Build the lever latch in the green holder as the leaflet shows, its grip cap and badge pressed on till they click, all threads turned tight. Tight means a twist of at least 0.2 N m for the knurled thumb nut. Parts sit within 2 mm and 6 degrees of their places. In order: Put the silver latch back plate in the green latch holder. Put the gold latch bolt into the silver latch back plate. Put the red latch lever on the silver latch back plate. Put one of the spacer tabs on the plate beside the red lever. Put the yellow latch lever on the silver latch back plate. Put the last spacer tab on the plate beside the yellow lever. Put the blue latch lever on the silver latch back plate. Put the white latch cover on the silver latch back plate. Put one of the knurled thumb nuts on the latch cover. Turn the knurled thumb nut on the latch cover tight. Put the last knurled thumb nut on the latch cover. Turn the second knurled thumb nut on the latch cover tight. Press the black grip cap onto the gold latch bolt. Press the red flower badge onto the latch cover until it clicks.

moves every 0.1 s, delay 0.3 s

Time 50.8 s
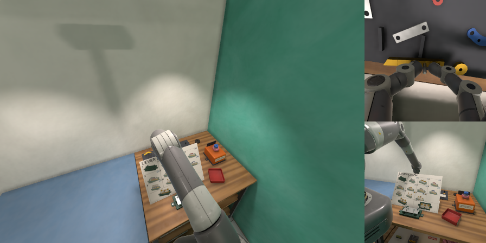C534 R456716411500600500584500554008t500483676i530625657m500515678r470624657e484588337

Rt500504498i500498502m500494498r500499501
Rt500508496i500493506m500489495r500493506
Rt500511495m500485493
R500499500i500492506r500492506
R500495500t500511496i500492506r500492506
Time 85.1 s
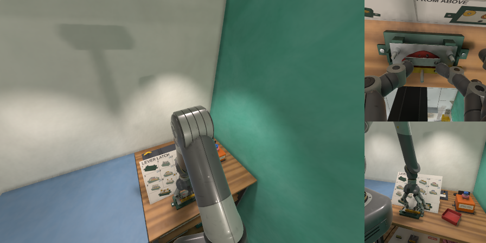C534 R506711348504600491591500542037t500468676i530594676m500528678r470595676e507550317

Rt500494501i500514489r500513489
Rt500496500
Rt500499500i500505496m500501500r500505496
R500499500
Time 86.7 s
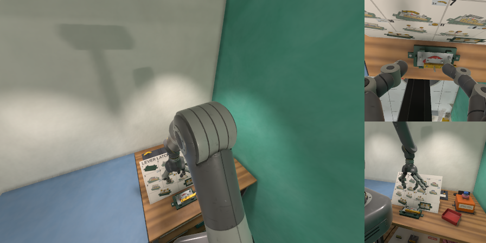C534 R488677360501600498590500543058t500458676i530625657m500539678r470625657e511538296

R458461528504498503500
R457467531504498503500
R457480538505499503500
R458495543506499503500
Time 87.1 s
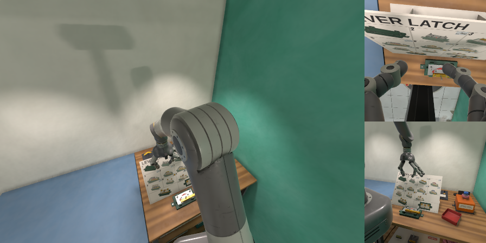C534 R470658371498600504590500544058t500458676i530625657m500540678r470625657e509537293

R462513545506499504500
R468527545506499504500
R475537544506499503500
R479542543505499503500
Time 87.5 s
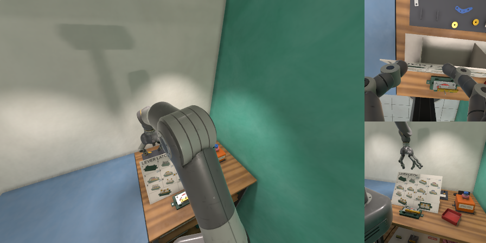C534 R451649387494599511589500546058t500458676i530625657m500540678r470625657e501543300

R480545542505499504500
R480546541506499504500
R480546541506499503500
R480546541506499503500
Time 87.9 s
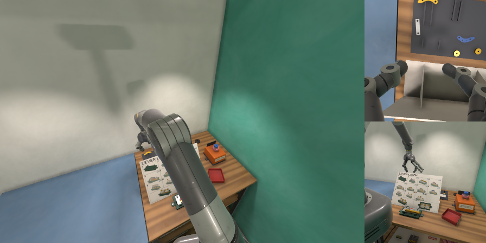C534 R438663407490598517588501548058t500458676i530625657m500540678r470625657e490557315

R481546542506499503500
R482546540505499503500
R484545533505500503500
R488543525504500503500
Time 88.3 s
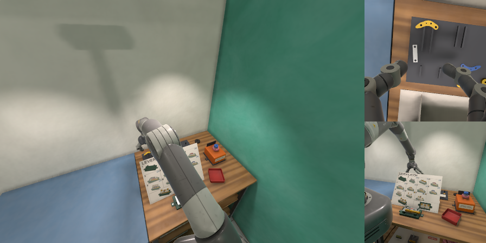C534 R428685427486596524587500549058t500458676i530625657m500540678r470625657e482584332

R493536516
R496530510
R498517505502500501500
R500506502
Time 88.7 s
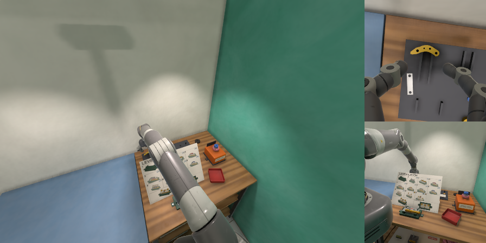C534 R422702439483595528587500550058t500458676i530625657m500540678r470625657e480603339

hold
hold
R500508502
R499515503500500499500
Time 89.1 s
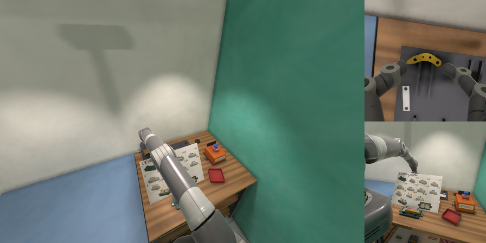C534 R420710442482594530586500550058t500458676i530625657m500540678r470625657e479612341

R499517502
R499512502
R500506501
hold
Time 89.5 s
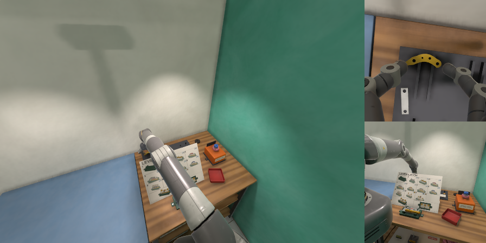C534 R420714443483594530587500550058t500458676i530625657m500540678r470625657e479616342

R500500500
hold
hold
Rt500508500m500492500
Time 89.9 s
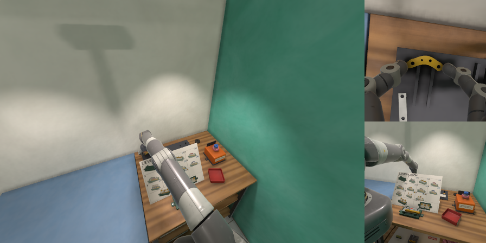C534 R420717443483594530587500550058t500458676i530625657m500540678r470625657e479620342

Rt500512500m500488500
Rt500504500m500497500
Rt500504500i500498502m500494499r500498502
Rt500507498i500494505m500489497r500495505
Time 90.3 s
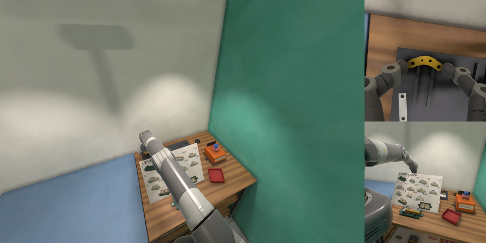C534 R420717443483594530587500550052t500461676i530625657m500536678r470625657e479620342

Rt500510497i500493506m500484495r500493506
R500497500i500493506r500492507
R500492500i500492506r500492506
R501485498i500492506m500484496r500492506
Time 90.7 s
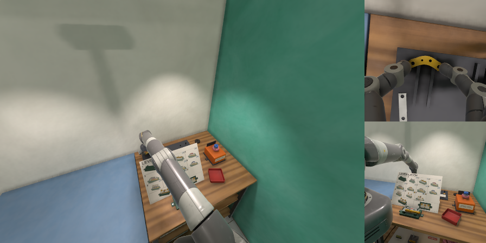C534 R420717443483594530587500550047t500464676i530621660m500534678r470622659e479620342

R503478496i500492506r500492506
R503474495i500492505r500492505
R503476495
R502484497
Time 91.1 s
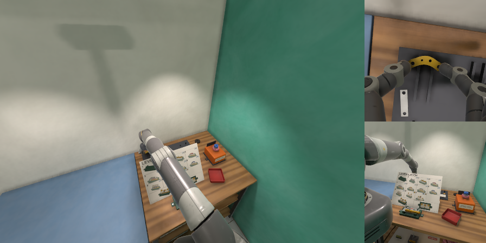C534 R420712443483594530586500550047t500464676i530612667m500534678r470613667e479616342

R501493499i500495503r500496502
R500498500i500494503r500494503
hold
Rr500495503
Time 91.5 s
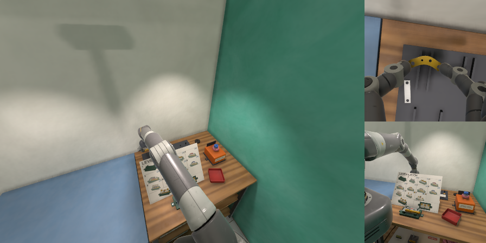C534 R421704441483594530587500550047t500464676i530605671m500534678r470605671e479605340

R500499500i500497501r500495502
R500494500i500496501e503493502
R500488500e503486502
R501481500i500497501r500498501e501481501
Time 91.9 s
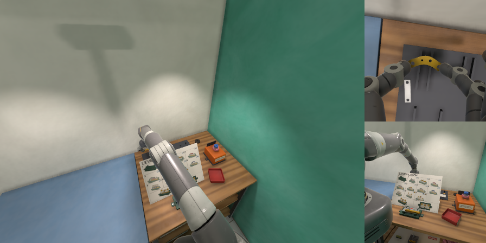C534 R421703441483594530587500550047t500464676i530599674m500534678r470599675e479605340

R501478499e500479499
R500474500e500477499
R500475500e500478499
R500480500e500480500
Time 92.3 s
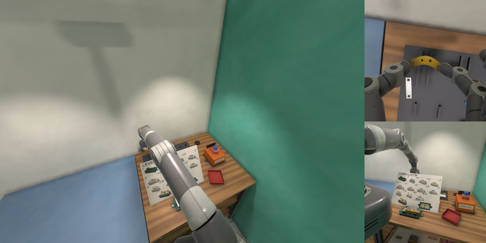C534 R421703441483594530587500550047t500464676i530595676m500534678r470595676e480606340

R500481500e500480500
R500479500e500479500
R501479500e500479500
R501478500e500479500
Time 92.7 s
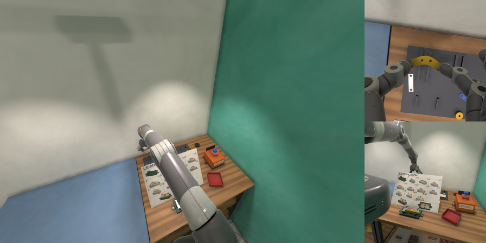C534 R421702441483594530587500550047t500464676i530594676m500534678r470594677e480605340

R500479500e500479500
R500479500e500480500
R500481500e500481500
R500480500e500480500
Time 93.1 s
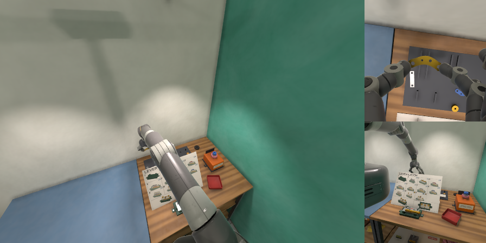C534 R421702441483594530587500550047t500464676i530594676m500534678r470594677e480605340

R500481500e500480500
R500482500e500481501
R501487500e500485501
R501493500e500491500
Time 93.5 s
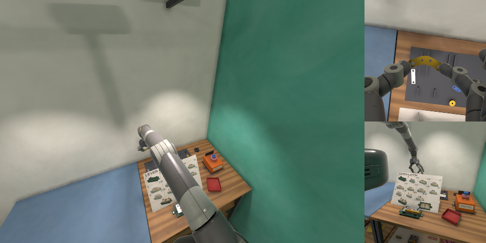C534 R421702441483594530587500550047t500464676i530594676m500534678r470594677e480605340

hold
hold
hold
hold
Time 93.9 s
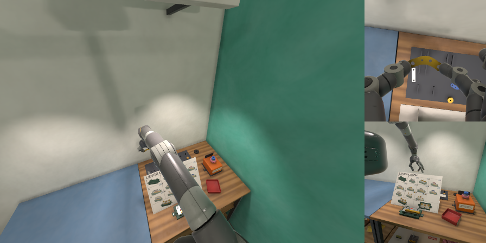C534 R421704441483594530587500550047t500464676i530594676m500534678r470594677e480606340

R501498498
R506493488
R512487475
R517481466
R518480462
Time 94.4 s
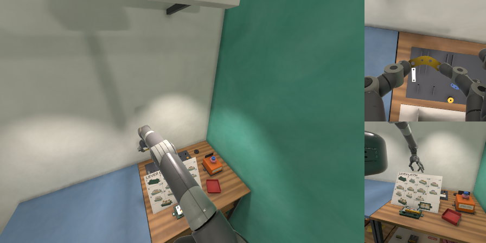C534 R422704441483594530587500550047t500464676i530594676m500534678r470594677e480605340

R519479459
R522477454
R526474449
R527474446
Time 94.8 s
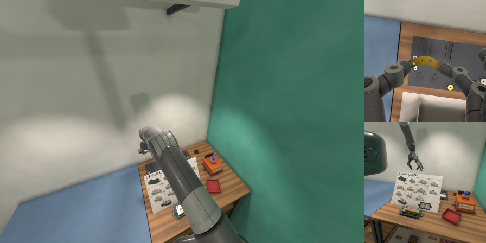C534 R428697428483594530587500550047t500464676i530594676m500534678r470594677e482582332

R528478447
R531486447
R536496449499500500500
R540508452
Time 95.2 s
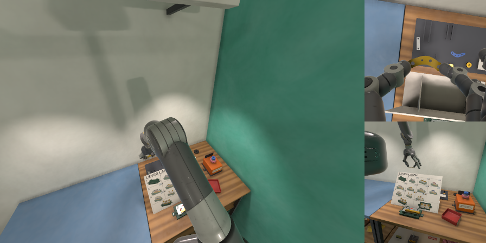C534 R441684403482593531586500550047t500464676i530594676m500534678r470594677e492555313

R541520457
R540532463
R539539468
R539543473
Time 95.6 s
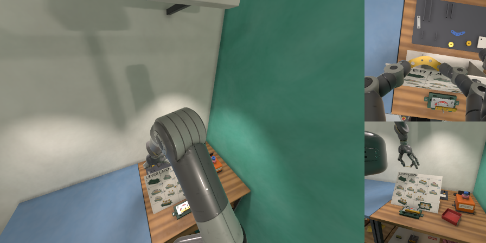C534 R455684383482593531586500550047t500464676i530594676m500534678r470594677e500545304

R539544475
R539545475e511520536
R538545475e509525538
R537545474500501500500e511531541
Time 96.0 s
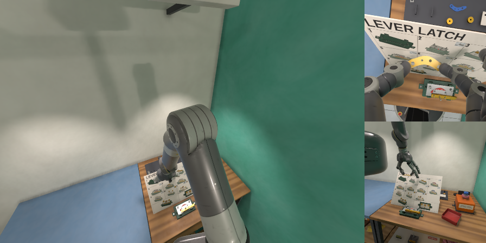C534 R472700368482594530586500550047t500464676i530594676m500534678r470594677e507546310

R538544475e513537542
R538544476e513542542
R533541479e512545538
R523537485
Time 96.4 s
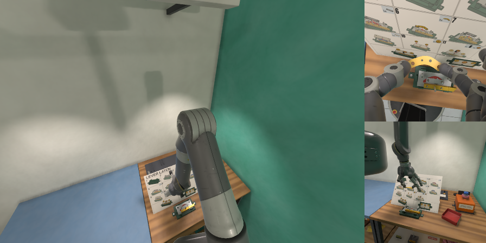C534 R490720357482594530587500550047t500464676i530594676m500534678r470594677e512557328

R513533490
R506529495
R503522498
R502511499
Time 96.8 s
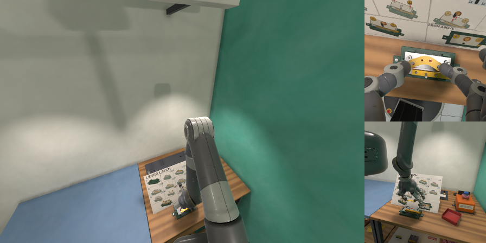C534 R503739348482594530587500550047t500464676i530594676m500534678r470594677e517577344

R501502500
hold
hold
R500503500502500500500
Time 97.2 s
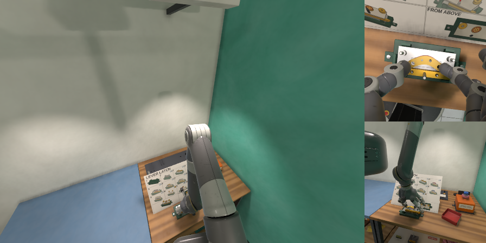C534 R505749346483594530587500550047t500464676i530594676m500534678r470594677e517588350

R500506500503500501500
R500507499
R500506500
R500503500
